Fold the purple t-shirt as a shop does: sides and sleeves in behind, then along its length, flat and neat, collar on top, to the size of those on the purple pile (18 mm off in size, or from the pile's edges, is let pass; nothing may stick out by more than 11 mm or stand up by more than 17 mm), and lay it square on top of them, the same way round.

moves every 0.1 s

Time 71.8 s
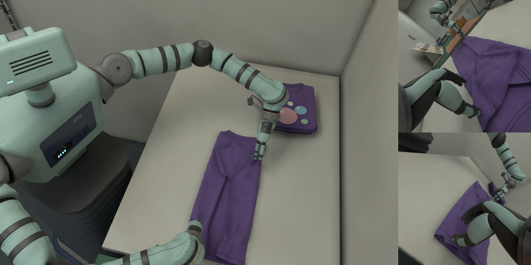C551 R497739343500600500528500596036t513515605i517564605m504564606e423696303 L554740424499600496525504597067t513498605i518419607m504417605e503686487

R498501501 L493488484501499500500t500497500i500505500m500503500
R499501501 L490490477t500500499i500495498
R499501500 L488490470501500500500i500499498m500505500
R498501500 L486490463501500500500t500501499i500501498m500504500
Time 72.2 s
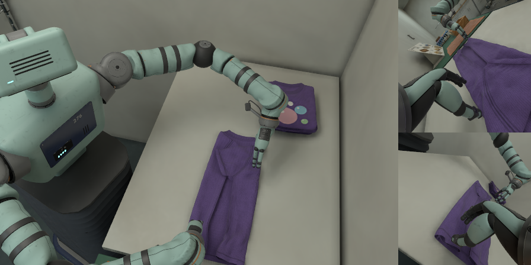C551 R498740343500600500528500596036t513515604i517564605m504564606e423697303 L551737415499600497524503597065t513498605i518421607m504420606e504685484

R498501500 L484492457501499500500t500497500m500504500
R498501500 L483493454t500495500i500506499m500505500
R499501501 L483494453501500499500i500503500m500505500
R499501501 L484496454t500496500i500504500m500505500
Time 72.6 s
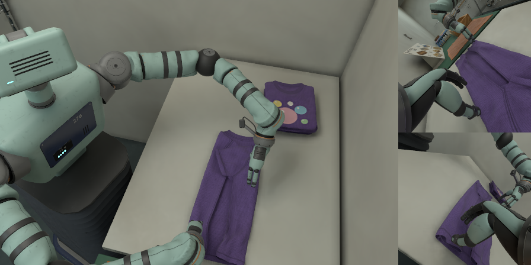C551 R497742343500600500528500596036t513515605i517564605m504564606e423697304 L544734395499600499524501597055t513495605i517427606m504426606e507685474

R499501501 L485497457500499500500t500498500i500501500m500501500e506500469
R498501501 L485498458t500490500i500506500m500503500
R498501501 L485500458t500498500i500501500
L484501458t500497500i500504500m500505500
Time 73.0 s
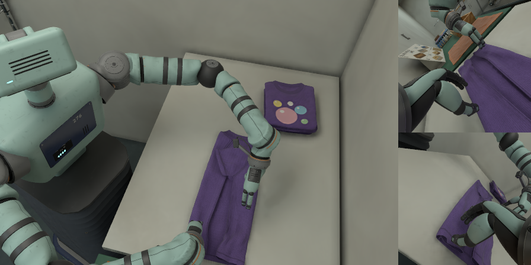C551 R497743344500600500528500596036t513515604i517564605m504564606e423698304 L538735374499600500523501597046t513489605i517431606m504430606e510686461

R499501500 L485502459t500494499i500504499m500503499
R499501501 L486503461500499499500t500498500i500502500m500502500
R498501501 L487503463t500496500i500503500m500503500
R498500501 L488504466t500490498i500507499m500505499
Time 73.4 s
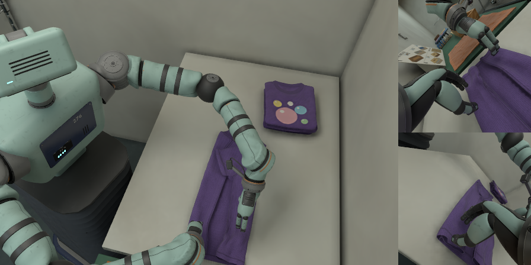C551 R497744344500600500528500596036t513515605i517564605m504564606e423698304 L533737356499600500522500598038t513485604i517435605m504434605e509688446

R499500501 L489505468t500499500i500501500m500501500
R499501501 L490505471t500495500i500504500m500502500
L491505475499499500500t500505501i500498501e493502473
R499500500 L492506479i500499500
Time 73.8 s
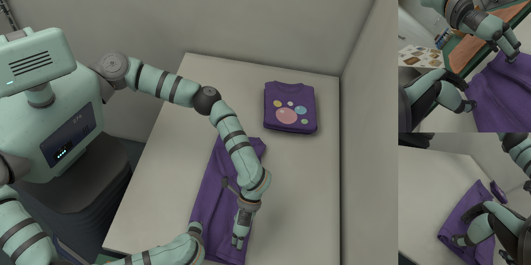C551 R498745344500600500528500596036t513515605i517564605m504564606e423699304 L529740344499600500522501598033t513482604i517437606m504436605e507689434

R499500501 L493508482
L494509485
R498500501 L495510488
L496507492
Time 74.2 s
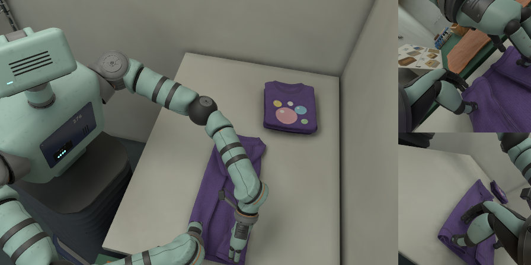C551 R497745344500600500528500596036t513515605i517564605m504564606e423699305 L527744338499600499521501598036t513485605i517436605m504437605e503691426

L498502497
hold
hold
hold
hold
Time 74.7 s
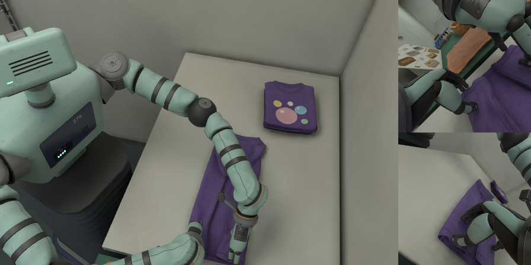C551 R497745344500600500528500596036t513515605i517564605m504564606e423699304 L527745337499600499521501598036t513485605i517436605m504437605e503692424

hold
R500498501 L498499502
hold
L499498502
hold
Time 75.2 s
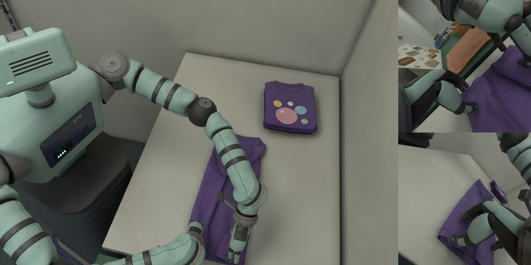C551 R498745344500600500528500596036t513515604i517564605m504564606e423699305 L527745337499600499521501598036t513485605i517436605m504437605e503692425

hold
R498500501 L498499501
R498504501 L498504501
R499508500 L499508501
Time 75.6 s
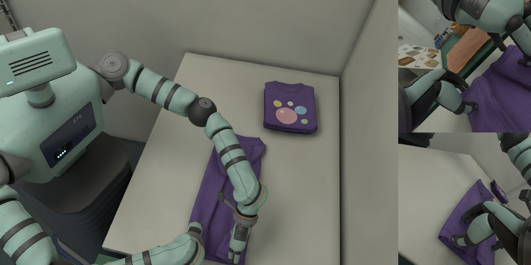C551 R498746344500600500528500596036t513515604i517564605m504564606e423700305 L527746337499600499521501598036t513485605i517436605m504437605e503693425

R499507500 L499509501
L498507501
R499498501 L498504501
R499498501 L498502501
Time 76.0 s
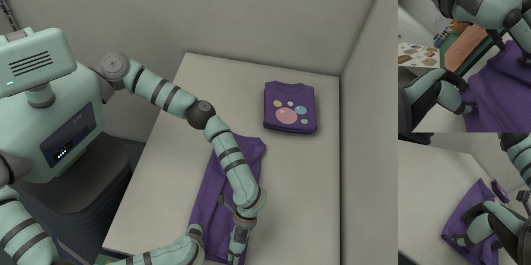C551 R498748344500600500528500596036t513515604i517564605m504564606e423701305 L527750337499600499521501598036t513485605i517436605m504437605e502695424

R499499501 L498502501
R499500501 L499502501
R499500500
R499500500 Lm499499500
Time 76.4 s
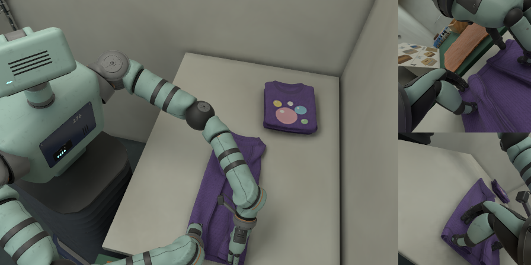C551 R497749344500600500528500596036t513515605i517564605m504564606e423701306 L527750337499600499521501598036t513485605i517437605m504437605e502695424

R500500500 Li501500500
R500500501i500499500m500499500 Lt500499500
Rt500508499i500495499m500497499 L499502502t501491499i500505500m500502500
R499500502t501516497i500489498m500494498 L499502503t501482496i499510498m500505499
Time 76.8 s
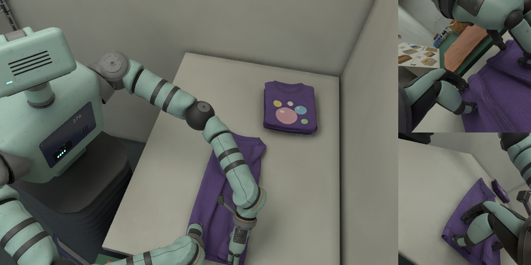C551 R498749345500600500528500596033t513516604i517562605m504563605e423702306 L527750337499600499521501598035t512484604i518437605m503437605e502695424

R500500502t502525493i500484496m500491497 L499501504t502473492i499516496m501509498
R500500502t502524491i500484495m500490497 L500501504t502475491i500517495m501510497
R500500502t502517493i500488496m500492498 L500501503t502483494i500513497m500508499
R499499503t501506498i500494499m500495500 L499500503m500506499
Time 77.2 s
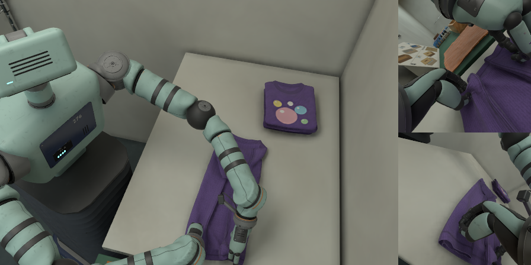C551 R498750345500600500528500596000t514539598i518547601m504553602e423702306 L527751338499600499521501598004t514464600i517449603m504446603e502695425

R499499503t500502501i499496500m500497501 L499501504i499510497m500505499
R499499500t499483506i500509503m500505503 L499499501500500500500t501490496m500506499
Ri500509503 L499498500t501489496i500511497
Rt499486504 L499499500m500505499
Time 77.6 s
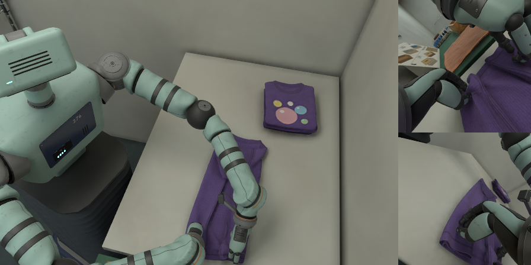C551 R498750346500600500528500596011t513529603i518553605m504553604e423702306 L527750338499600499521501598002t514464601i517450604m504449603e502695425

R499498500 Lt502488495i500512496m500505499
Lt501487495m500506499
Lt501489496i499510496m500505499
Lt500495499i500506498m500502499
R499497500 Lt500499500i500504499m500501500
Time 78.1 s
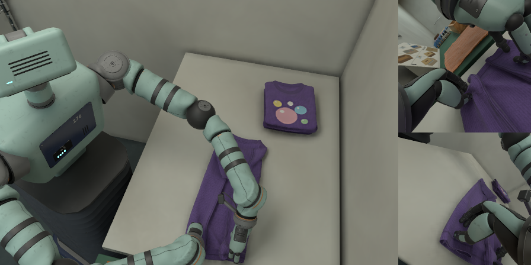C551 R498750345500600500528500596019t513523604i518555605m504555605e423702306 L527750338499600499521501598002t514465602i517450604m503450604e502695425

R499495500t500498500i500502500m500503500 Lt500501501i500503500
R499495500 Lt499502501i500502500m500500501
R499495500t500497500i500502500 Lt499503501i500501500
R499496500t500497500i500503500m500502500
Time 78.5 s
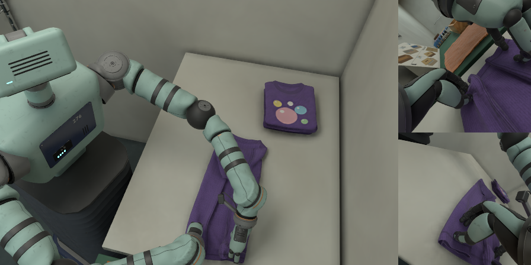C551 R498748345500600500528500596023t512521604i518557605m503558605e423701306 L527750338499600499521501598004t513467603i518451605m503450605e502695425

R498497500m500502500 Lt500502501
R498499499t500496500i500504500m500505500 Lt500502501i500499500
R498500498t500498500i500502500m500503500 Lt500502501
R498501498t500494500i500505500m500505500
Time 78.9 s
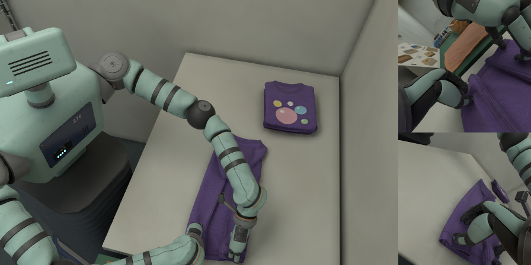C551 R497748345500600500528500596031t512518604i518561606m503562605e423701305 L527750338499600499521501598006t513469604i518450605m503450605e502695425

R498501498
Lt500502500
hold
hold
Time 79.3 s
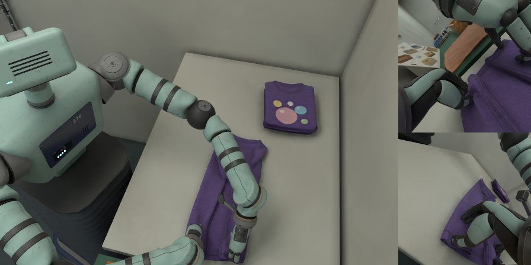C551 R497749344500600500528500596039t512513604i518565606m503565605e422702305 L528750338499600499521501598007t513470604i518450605m503450605e502695425

hold
R499499500 Lt500501501
R499502500
R499504501
R499503501
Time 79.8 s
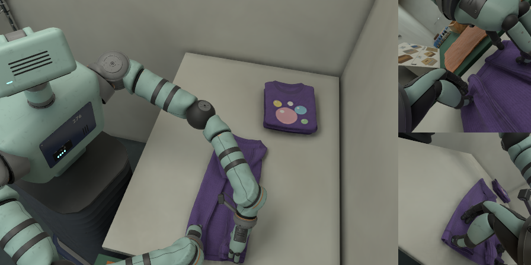C551 R497750344500600500528500596039t512513604i518565605m503565605e422702305 L527750338499600499521501598007t513470604i518450605m503450605e502695425

hold
hold
R499501500m500501501
hold
Rt501500501
hold
hold
Rt501500500i500501500
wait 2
R499502501t501504500i500498500m500499500 Lt501496499i500503500m500501500
Rt501509498i500494499m500497499 L499502501t501489496i500508498m500503499
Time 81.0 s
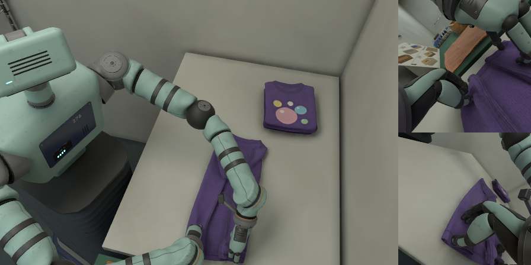C551 R497750344500600500528500596037t512514605i518564605m503564605e422702306 L527750338499600499521501598005t513469604i518451605m503451605e502695425

R499501502t501517496i500489498m500494498 Lt502481492i499513495m500506497
R500501502t502525493i499484496m500491498 Lt503476488i499516492m500508496
R500501502t502524492i499484496m500491498 L499502501
R500500502t502516495m500492499 Li499515493
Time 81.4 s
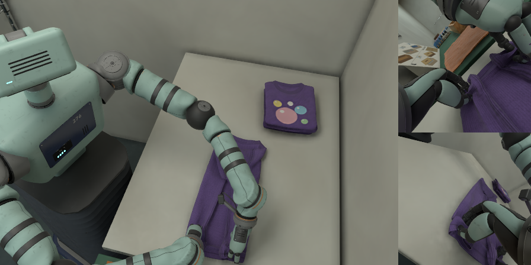C551 R497751345500600500528500596004t514536599i517552603m503555603e423703306 L528750338499600499521502598001t513467603i520453604m503452604e502695424

R499500502t501508498i500492498
R499501501t501504499i500493499 L498502502m501507497
R500501501t501503499i500494499m500497500 Lt502477488i494514494
R500501502t500500501i500496500m500498501 Lm501508497
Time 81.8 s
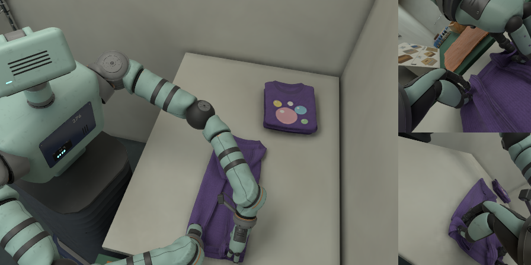C551 R497751345500600500528500596004t514535601i517550604m503552603e423703306 L527750338499600499521502598001t513466603i520453604m504452604e502695425

R500502502t500503500i500495499m500498501 L499503501
Rm500498500 Lt504477489i498516493
R500502501t501510497i500492497m500496499 Lt504476488
R500503502t501509497
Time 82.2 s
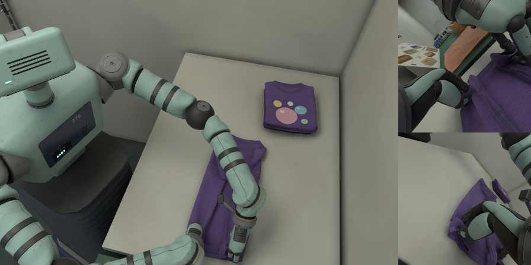C551 R498751346500600500528500596003t514535602i517550604m503550604e423703307 L527750338499600499521502598001t512467603i518453605m504453604e502696424

Rt502516493i500487495m500494498
R499502502t502518491i499486494m501493497
R500502502i499485494
Rt502518491
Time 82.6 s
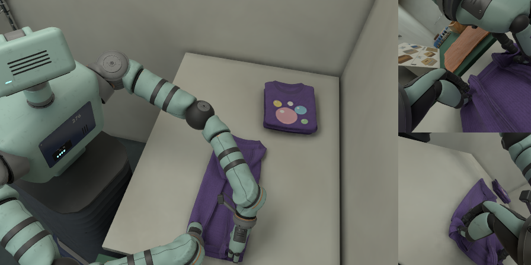C551 R498751346500600500528500596002t513535602i517550604m504549604e423703307 L527750338499600499521502598001t512467603i518453605m504453604e502696424

R500502501
R500503502t502519491m500493497
Ri500484493
R499502501
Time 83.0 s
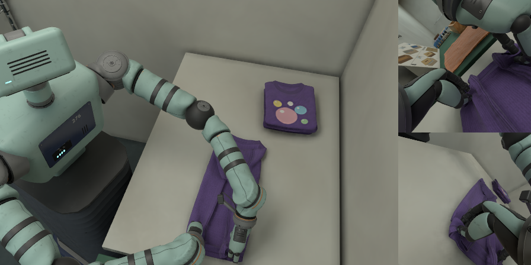C551 R498751347500600500528500596001t514535602i518549604m504549604e424703307 L527750338499600499521502598001t512467603i518453605m504453604e502696424

hold
hold
R499502500
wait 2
R500497502m500492497 L500498503
R500492504 L500492505
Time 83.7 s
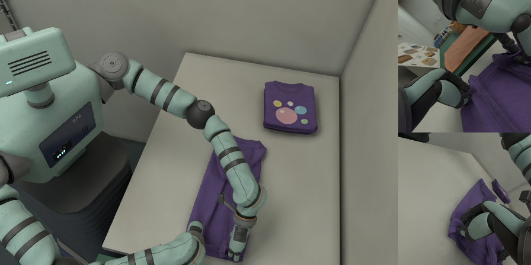C551 R498750347500600500528500596001t514535602i519549604m504549604e424702307 L527750338499600499521501598001t512466603i518453605m504453604e502695425

R500486506 L501487506m500508497
R500482507t502520490 L501482508501500499500
R501479508 L500479509i498517492
R501478510 L501477510
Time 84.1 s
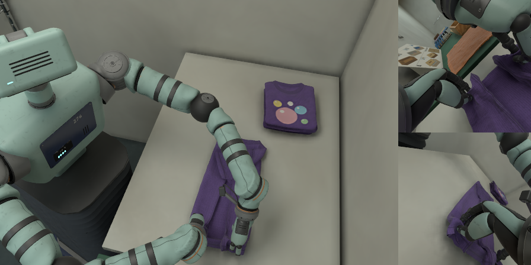C551 R499742350500600500528500596001t515535602i519549604m504549604e425699307 L528743341500600500521500598001t513467603i520454605m503453605e505692429

R502478512 L502477512
R503477513 L502476513501501500500t503475488
R503475515 L503474516
R503474517 L504473518
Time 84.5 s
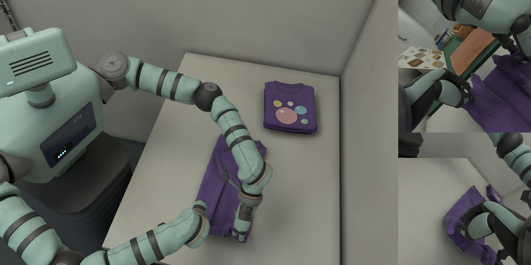C551 R501732356500600500528500596001t515535602i519549604m504549604e428694308 L530732348500600500522499598000t514466604i521454605m503453605e507686435

R504474519 L504474520m501509496
R505475520 L504474521
R505476521499500500500 L505475522499501501500e504487517
R505477522 L505477522498501501500
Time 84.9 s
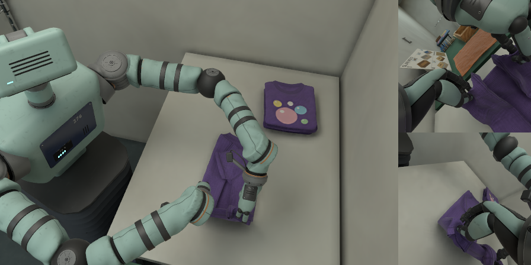C551 R503722365500600499528501596001t515535602i519549604m504549604e433687312 L533722357500600499523501597001t514466604i521454605m505453605e510681444

R505478523 L505478522498501501500m499509495
R505479523499500500500 L505479523498501501500
R505482523 L505483524498500501500
R505485523499500500500 L505486523498500500500
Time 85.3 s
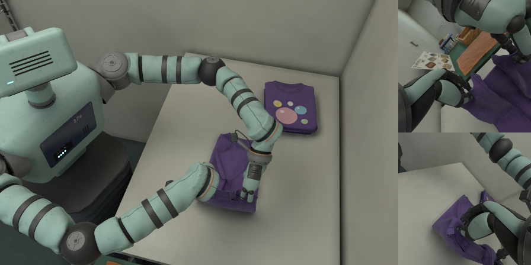C551 R506715374499600498528502596001t515535602i519549604m504549604e438681319 L535714366499600496523504597000t514466604i521454605m503454605e511677454

R505488523499500500500 L505489522497501500500t502475487
R505491522499500500500 L506490522497501501500
R505493520499500500500 L505492521498500501500
R504493519499500500500 L504494519498500501500
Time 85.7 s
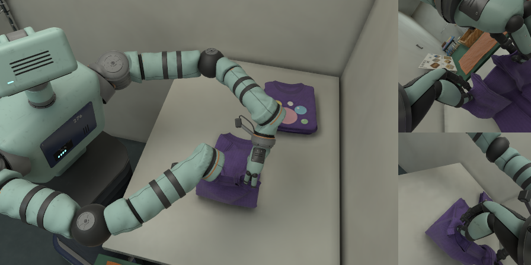C551 R509711385498600496528504596001t515535602i519549604m504548604e442677328 L538711376498600491524509597000t514466604i521454605m503454605e510677463

R503494518499500500500 L503495517498501501500
R503495516499500500500 L503495516
R502497514499500500500 L503497514499500500500
R501497511 L501497511499500500500
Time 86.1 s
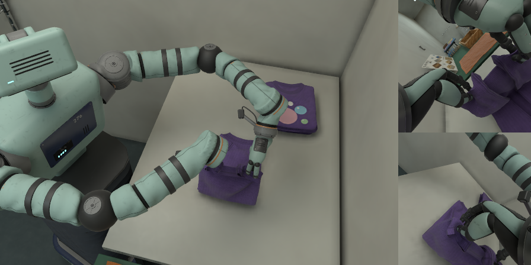C551 R511709392498600494528506596001t515535602i519549604m504548604e445675336 L540709383497599489524511596000t514466604i521454605m503454605e509677469

R500498506 L500498506
Ri497483493
hold
hold
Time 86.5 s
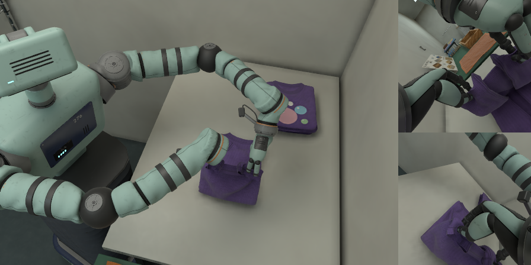C551 R511709393498600494528506596001t512535602i513549604m504548604e445675337 L541709384497599489524511596000t514466604i521454605m503454605e509677470

Rm500493497
Rt504521490
hold
Rm501493497
Ri503483493m501492497
hold
Rt504522489m500492496
Ri503482492
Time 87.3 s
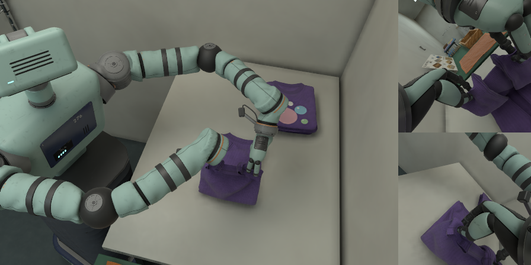C551 R511709393498600494528506596001t512535603i514549605m503548605e445675337 L541709384497599489524511596000t514466604i521454605m503454605e509677470

R498498499 L497498498
R497498497m501492496 L497498496499501500500 B500501502
R496499494500501500500 L496498493 B500501505
R496499492500502500500i495483492e498498493 L496499491500502500500 B500502508
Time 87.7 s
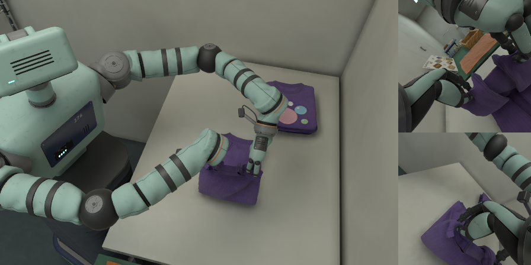C551 R511710393498600494528506596000t515534603i522547605m504548605e445675336 L540709383497599488524512596000t514466604i521454605m503454605e509678470

R495498489500502500500i495484493 L495499488 B500503510
R494498487500502500500 L493498485500502500500 B500503512
R493499485500503500500t502523489 L492498482500503500500 B500503514
R492498482500503500500m500491496 L492498478500504500500 B501504516
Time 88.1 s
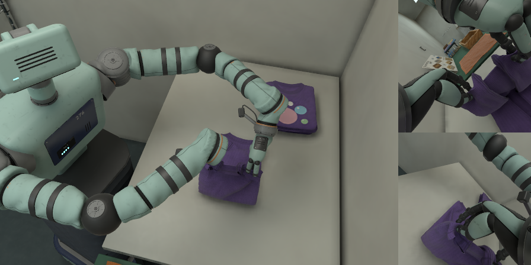C551 R511709393498600494528506596000t514534603i523546605m504547604e447674333 L540709384497599489525512596000t514466604i521454605m503454605e509678470

R492498480500503500500t502524488 L491498476500504500500 B501505518
R493499479500504500500 L491499476500503499500 B500505520
R492499479500504500500i493485493 L490498475500504499500e502498476 B500506521
R490498478500504500500 L488497473500504500500 B500506521
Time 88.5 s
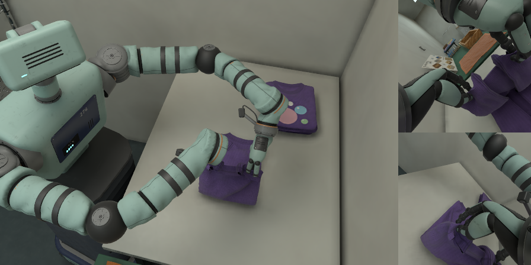C551 R511709393499600494528506596000t513536603i524544604m503546605e450675329 L540709384497599489525512596000t514466604i521454605m503454605e508678469

R490498476500505500500 L489498472499504500500 B500506522
R490498475500505501500t503523488 L489499471499505499500 B501506523
R491499475500504501500 L489498471500505499500 B501506523
R492499475500504500500 L490498471500504500500 B500506523
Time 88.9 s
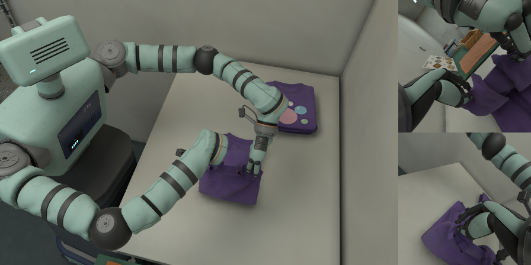C551 R511710393498600494528506596000t513536603i524544604m503546605e453676326 L541709383497599489525512596000t514466604i521454605m503454605e507678468

R491498476500504500500 L489498471500504500500 B500506523
R490498478499504500500 L488498473500504500500 B501506522
R491498478499504500500 L489498474500504500500 B500506521
R492499479500504501500 L491499475500504500500 B500505520
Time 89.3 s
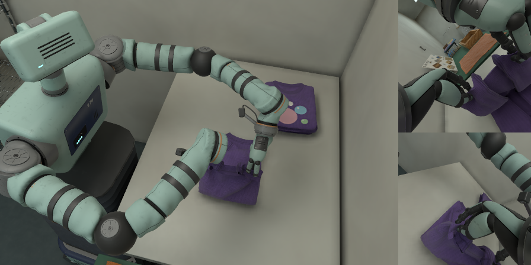C551 R511709393498600494528507596000t513536603i524544604m503546605e456676323 L540710384496599489524512596000t514466604i521454605m503454605e504678466

R492499480500504500500e490498484 L491498477499504499500 B500505519
R493498482500504500500 L491498479499503499500 B501505517
R494498485500503500500 L492498482500503500500 B501504515
R495499487500502500500 L494498485 B500503513
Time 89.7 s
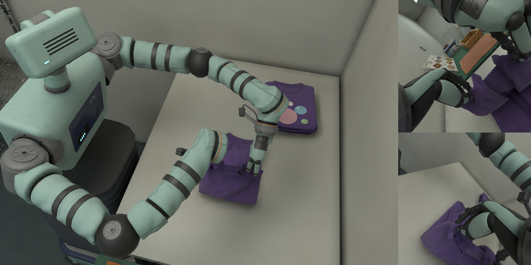C551 R511709393498600494528506596000t513536603i524544604m503546605e458675321 L541709384497599488524512596000t514466604i521454605m503454605e502678464

R495499488500502500500 L495499487500502499500 B500503511
R495498491 L495498490500502499500 B500502508
R497498495500501501500 L495498493 B500501506
R498499497 L497498497 B500501504
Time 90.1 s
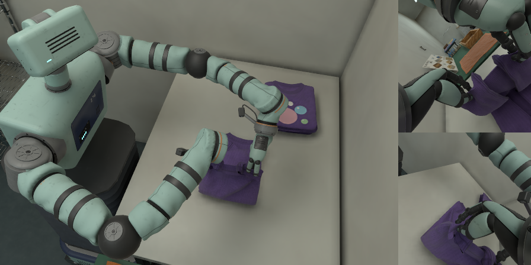C551 R511709393498600494528506596000t513536603i524544604m503546605e459675321 L541709384497599489524512596000t514466604i521454605m503454605e500677463

hold
R499499500
L498499501
R499498500500500499500
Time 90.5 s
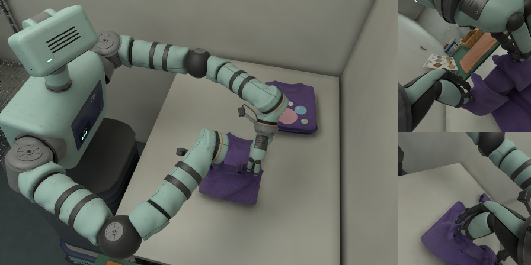C551 R511709393498600494527507596000t513536603i524544604m503546605e459675321 L541709384497599489524512596000t514466604i521454605m503454605e500677464

hold
hold
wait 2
R500499506 L499499506499500500500
R502499511499500500500 L501499511
